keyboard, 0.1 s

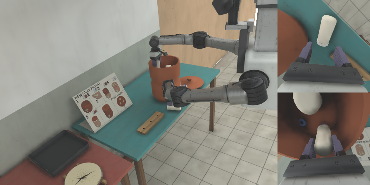R 33 770 1697, 0 100 0, -59 0 -80, 46. L 99 984 1480, 4 94 33, -22 33 -92, 64. Base. Camera 1086, -7 51 86, 99 14 0

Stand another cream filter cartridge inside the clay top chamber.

R> f1 x4 L> d1 f1 w1 e1
